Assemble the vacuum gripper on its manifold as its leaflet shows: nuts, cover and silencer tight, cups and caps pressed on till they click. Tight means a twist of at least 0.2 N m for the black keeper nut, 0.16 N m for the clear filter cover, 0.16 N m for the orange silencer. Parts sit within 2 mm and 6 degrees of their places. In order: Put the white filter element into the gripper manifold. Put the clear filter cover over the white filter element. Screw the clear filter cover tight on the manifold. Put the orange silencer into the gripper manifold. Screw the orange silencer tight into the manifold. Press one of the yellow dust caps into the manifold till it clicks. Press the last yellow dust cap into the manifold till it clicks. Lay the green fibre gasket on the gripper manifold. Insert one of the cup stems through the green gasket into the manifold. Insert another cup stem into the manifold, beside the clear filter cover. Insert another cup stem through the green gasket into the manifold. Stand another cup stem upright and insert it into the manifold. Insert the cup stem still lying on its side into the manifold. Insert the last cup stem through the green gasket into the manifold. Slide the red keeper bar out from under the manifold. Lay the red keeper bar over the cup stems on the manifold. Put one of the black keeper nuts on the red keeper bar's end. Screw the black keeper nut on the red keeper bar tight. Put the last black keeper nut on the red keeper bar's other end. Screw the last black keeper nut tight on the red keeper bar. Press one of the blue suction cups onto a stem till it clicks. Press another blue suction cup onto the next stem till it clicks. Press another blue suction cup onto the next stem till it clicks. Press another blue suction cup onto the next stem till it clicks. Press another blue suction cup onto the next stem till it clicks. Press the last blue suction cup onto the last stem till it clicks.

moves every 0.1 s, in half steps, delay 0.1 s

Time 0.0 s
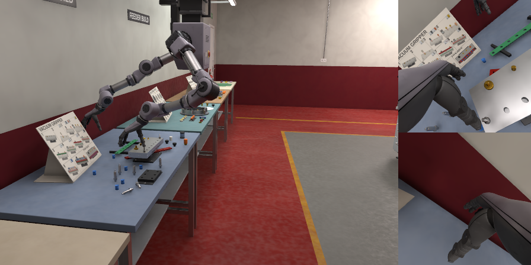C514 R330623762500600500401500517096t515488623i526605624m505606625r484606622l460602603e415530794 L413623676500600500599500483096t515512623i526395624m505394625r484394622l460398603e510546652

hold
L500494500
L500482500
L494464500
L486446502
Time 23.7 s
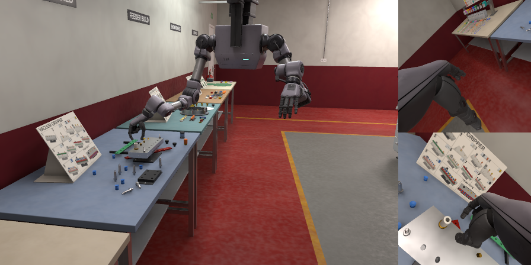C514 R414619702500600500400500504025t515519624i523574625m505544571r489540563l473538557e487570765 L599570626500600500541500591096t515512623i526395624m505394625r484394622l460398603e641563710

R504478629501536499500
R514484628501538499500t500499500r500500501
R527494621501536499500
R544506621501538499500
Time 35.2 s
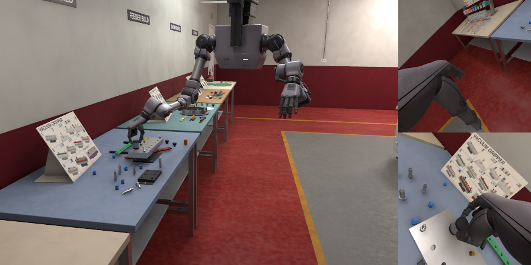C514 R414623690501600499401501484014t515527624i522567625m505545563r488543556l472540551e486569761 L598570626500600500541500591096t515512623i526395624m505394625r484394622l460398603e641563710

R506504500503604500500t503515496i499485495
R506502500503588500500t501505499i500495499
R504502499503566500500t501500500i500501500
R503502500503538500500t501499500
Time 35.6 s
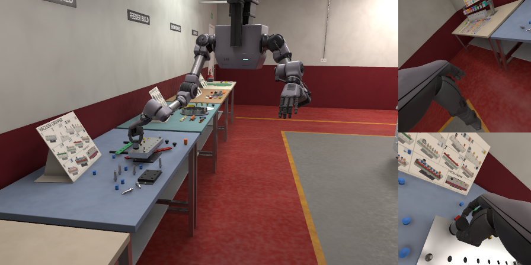C514 R414623690500600499411501545015t515527624i522567625m505545563r488543556l472540551e483558743 L598570626500600500541500591096t515512623i526395624m505394625r484394622l460398603e641564710

R503502500i500501500
Rt501499500
Rt500498500i500502500
Rt500497500i500502500
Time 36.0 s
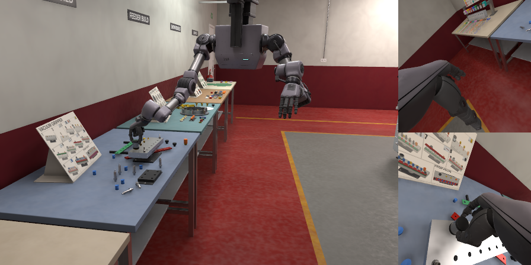C514 R415623690500600500423500564018t515525624i523570625m505545563r488543556l472540551e481552737 L598570626500600500541500591096t515512623i526395624m505394625r484394622l460398603e641563710

Rt500498500i500502500
Ri500501500m500500501
R501498499t500499500m500499505r500498504l500499504
Rt500498500m500500506r500497507
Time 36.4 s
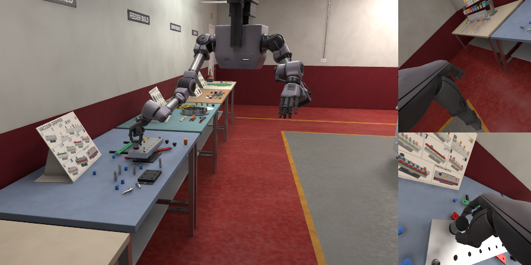C514 R415623690500600500423500564021t515522624i523572625m505545564r488543556l472540551e481552737 L599570626500600500541500591096t515512623i526395624m505394625r484394622l460398603e641563710

Rm500500506l500499504
Rt500499500m500500506r500499505l500499504
Rm500499504l500499503
R499500501500486500500
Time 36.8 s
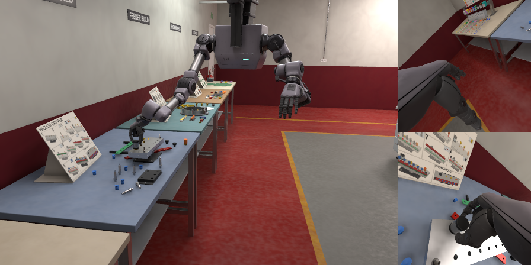C514 R415623690500600500423500564022t515521624i523572625m505544572r489540564l473539557e481552737 L599570626500600500541500591096t515512623i526395624m505394625r484394622l460398603e641563710

R497498500500462500500
R496500501500434500500
R493498501499408499500m500500501r500500501l500499501
R493498501499392499500
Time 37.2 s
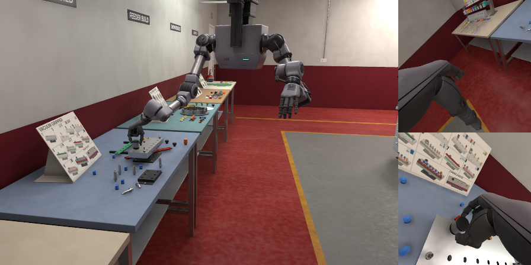C514 R414623690500600500406500535022t515521624i523572625m505543573r489540564l473538558e484559745 L599570626500600500541500591096t515512623i526395624m505394625r484394622l460398603e641563710

R494498503499386501500r500500501
R496500498499386501500r500500501l500500501
R496500498497382500500
R497498497497384500500
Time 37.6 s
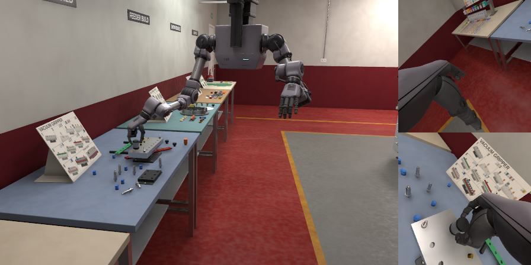C514 R414623690500600501410501457022t515521624i523572625m505543574r489540566l473537559e485569764 L599570626500600500541500591096t515512623i526395624m505394625r484394622l460398603e641563710

R497498497497384500500
R499498496499384499500
R497496494499382499500
R497496494497394497500t500503500i500498500
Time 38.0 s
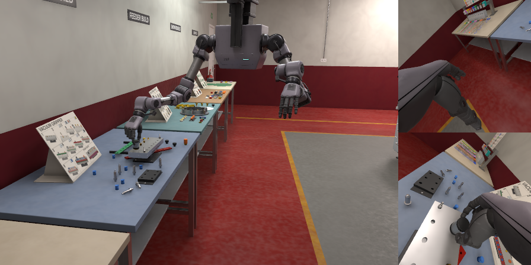C514 R413623690499600501470501405022t515521624i523572625m505543574r489540566l473537560e473568774 L599570626500600500541500591096t515512623i526395624m505394625r484394622l460398603e641563710

R499496496497414497500t500504500i500496500
Rt500504500
R500498500500510497500t500499500i500496500
R500500503500560497500t500503500i500499500
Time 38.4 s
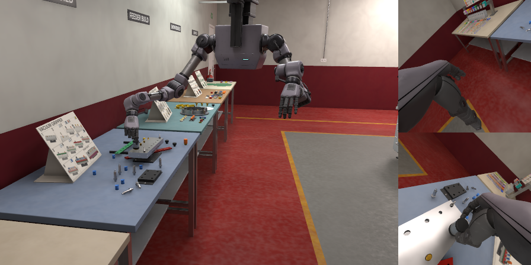C514 R413622689499600500516500401019t515523624i522569625m505543574r489540566l473537560e462560769 L598570626500600500541500591096t515512623i526395624m505394625r484394622l460398603e641563710

R500502503499594499500t500511498i499491498m500500498r500500498l500500498
R503502503500610500500t502519495i499484495m500500497r500500497
R501500501500614500500t502520494i498481493m500500497l500500497
R501500501499616501500t503520494i498479493m500500497r500500497
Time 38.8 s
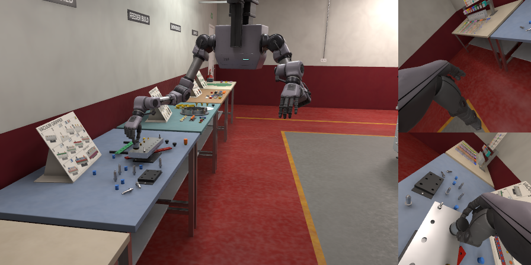C514 R413623690501600501452501412014t514526624i522568625m505543572r489540564l473537558e472567774 L599570626500600500541500591096t515512623i526395624m505394625r484394622l460398603e641563710

R501500501500616503500t504520495m500500497r500500497l500500498
R503498500501618501500m500500497l500500498
R503500500501616501500m500500497r500500497l500500498
R503500500501618501500t505518495i498481494m500500497l500500498
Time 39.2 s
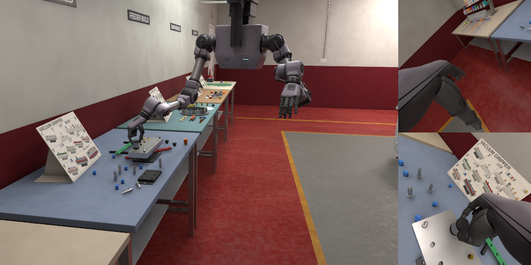C514 R414623690501600499403501474014t513527624i522567625m505543568r489540561l473537555e484569765 L599570626500600500541500591096t515512623i526395624m505394625r484394622l460398603e641563710

R503500500504616502500t505516496i499484495m500500497r500501497l500501498
R503498500504606502500t502508498i499492498m500500499r500500499l500500499
R503498500503588500500t499500500i500501500m500500502r500500502l500500501
R503498500501558501500
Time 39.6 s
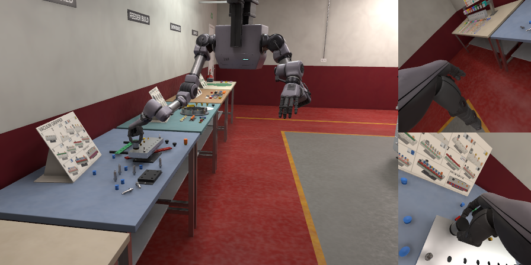C514 R414623690500600499413500549015t513526624i522567625m505543565r488541558l473538553e484560745 L598570626500600500541500591096t515512623i526395624m505394625r484394622l460398603e641564710

R501498501503528500500t500499500
Ri500501500
Rt501499500
Rt501497500i500503500
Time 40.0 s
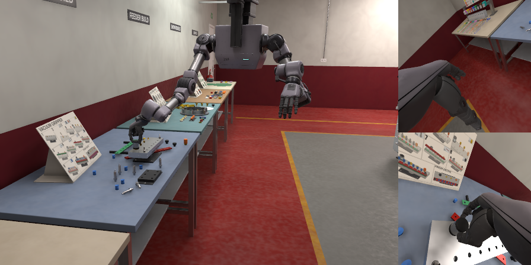C514 R414623690500600500423500564018t512524624i523570625m505543567r489540560l473538555e481552737 L599570626500600500541500591096t515512623i526395624m505394625r484394622l460398603e641563710

hold
R500500500500482500500
R499500499500458500500t501499500m500500503r500500503l500500503
R499504501500428500500m500500505r500499504l500500504
R496502501499402499500t502499500m500500505r500500504
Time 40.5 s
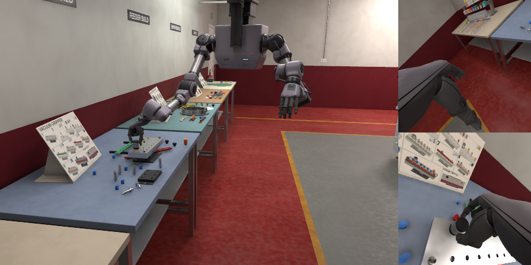C514 R414623690500600501412500548022t513521624i523572625m505543569r489540562l473538556e483556741 L599570626500600500541500591096t515512623i526395624m505394625r484394622l460398603e641563710

R497500503499388499500m500500504r500500503l500500502
R496498501499382501500
R497498497499384501500l500500501
R497500497497384500500
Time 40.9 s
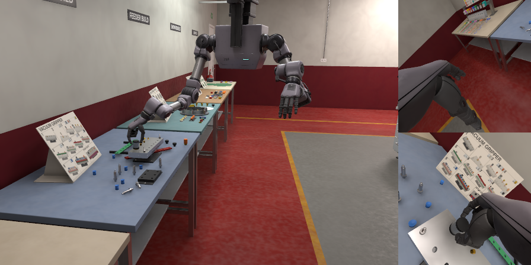C514 R414623690500600501404501471023t515520624i523572625m505543574r489540566l473538559e485568760 L599570626500600500541500591096t515512623i526395624m505394625r484394622l460398603e641563710

R497498497497386500500
R497498497497386500500
R499498496499382499500
R497498494497384497500
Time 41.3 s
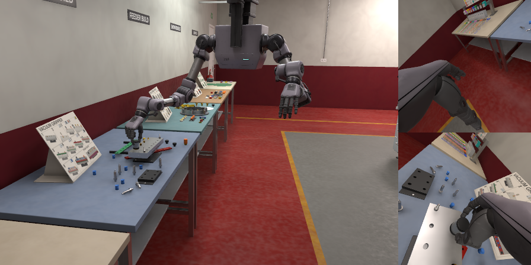C514 R413623690499600501455501411023t515520624i523572625m505543574r489540566l473538559e477569773 L599570626500600500541500591096t515512623i526395624m505394625r484394622l460398603e641563710

R499496496497400497500t500504500i500496500
R500496497497422497500t500505500
R501498499499468496500i500496500
R500498500500520497500t500501500i500499500
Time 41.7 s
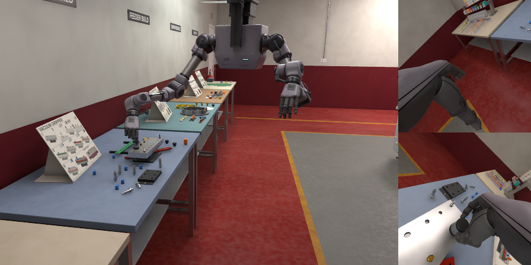C514 R413623689499600500518500402018t515523624i522569625m505543574r489540566l473538559e463561770 L599570626500600500541500591096t515512623i526395624m505394625r484394622l460398603e641563710

R500500503501568499500t500506499i499494499m500500499r500500499l500500499
R500502503500598500500t501514496i499487496m500500497r500500497l500500497
R501502501500612500500t502521494i498480493
R501500501499616501500m500500497r500500497
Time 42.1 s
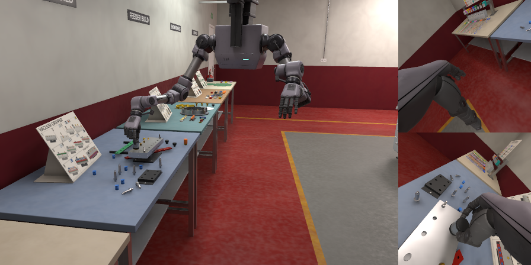C514 R413623689500600501478501403016t514525624i522567625m505543573r489540565l473538558e469566773 L599570626500600500541500591096t515512623i526395624m505394625r484394622l460398603e641563710

R501500501499618501500t503520495i498480493m500500497r500500497l500500498
R501500501500618503500t505519495m500500497l500500498
R501498501501616501500m500500497r500500497l500500498
R503498500501614501500i498481494m500500497r500501497l500500498
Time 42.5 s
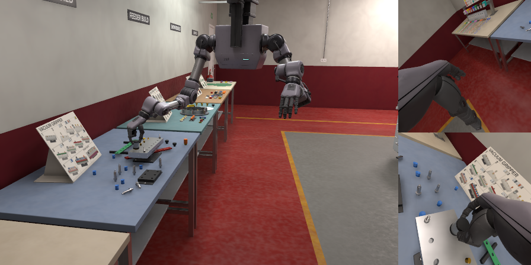C514 R414623690501600500409501459014t513526624i522567625m505543568r489540561l473538555e483570768 L599570626500600500541500591096t515512623i526395624m505394625r484394622l460398603e641563710

R503500500501616501500
R503500500503616500500t504516496i499483495m500500498r500501498l500501498
R503498500503604500500t501507498i499492498m500500499r500499500l500500499
R503498500504580502500t500501500i500501500m500500501r500499501l500500501
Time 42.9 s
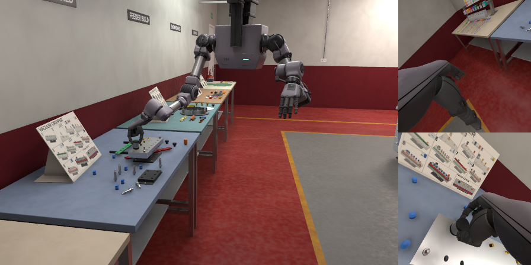C514 R414623690501600499404501529014t514526624i522567625m505543566r488541558l473538553e485562749 L599570626500600500541500591096t515512623i526395624m505394625r484394622l460398603e641563710

R504498502503552500500t500499500
Ri500501500r500500501
Rt501499500
Rt501498500i500501500
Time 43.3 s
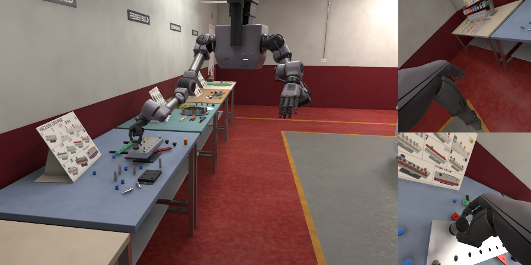C514 R414623690500600500423500564017t513524624i522569625m505543567r489540559l473538554e481552737 L598570626500600500541500591096t515512623i526395624m505394625r484394622l460398603e641563710

Ri500502500
R500500500500482500500
R499500499500458500500
R499502501500428500500t500499500m500500502r500500501l500500501
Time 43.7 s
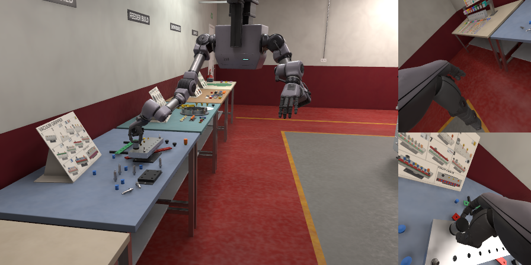C514 R414623690500600500418500557020t514523624i523571626m505543567r489540559l473538554e482553739 L598570626500600500541500591096t515512623i526395624m505394625r484394622l460398603e641563710

R496502501500402500500m500500504r500500504l500500503
R496500501500390500500m500500505r500500504
R496500501499386501500r500500504l500500503
R496498498497384500500t501499500m500500503r500500503
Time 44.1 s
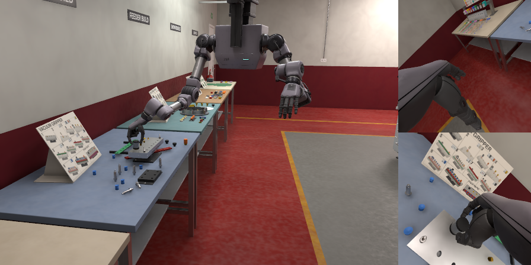C514 R414623690501600501400501492021t514522624i523571626m505543571r489540563l473538557e486566755 L599570626500600500541500591096t515512623i526395624m505394625r484394622l460398603e641563710

R497500500497384500500l500500502
R496498496497384500500i500501500m500500502r500500502
R499498496497384500500
R499498496499386499500
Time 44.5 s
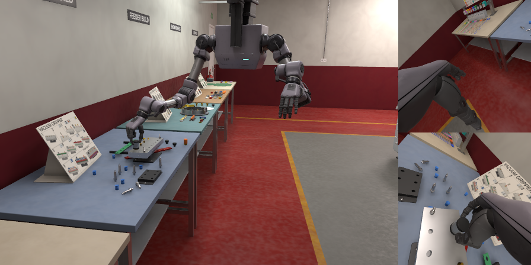C514 R413623690500600501438501421022t515521624i523572626m505543574r489540566l473538559e480570771 L599570626500600500541500591096t515512623i526395624m505394625r484394622l460398603e641563710

R499498496499386499500i500499500
R499496496497400497500t500503500i500496500
R499494496497420497500t500504500i500495500
R499498499497466497500i500495500
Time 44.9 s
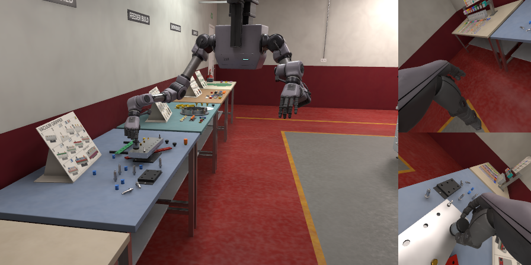C514 R413623689499600501508501400020t515522624i523570626m505543574r489540566l473538559e466563771 L598570626500600500541500591096t515512623i526395624m505394625r484394622l460398603e641563710

R499498499500522497500t500499500i500499500
R500502503500568497500t500507499i499494499m500500499r500500499
R500502503500598500500t501515497i499486496m500500497r500500497l500500497
R503502503500612500500t502521494i498481493
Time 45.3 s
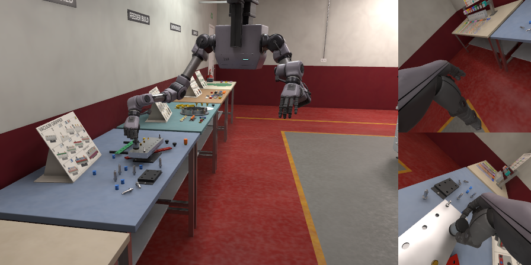C514 R413623689500600501487501401017t515524624i522567626m505543574r489540566l473538559e466563772 L598570626500600500541500591096t515512623i526395624m505394625r484394622l460398603e641563710

R503500503500616500500t503519495m500500497r500500497
R503500503499616501500t504519495i498480493m500500497r500500497l500500498
R503500503500618503500m500500497l500500498
R504500502501618501500t505517496i499481494m500500497r500500497l500500498
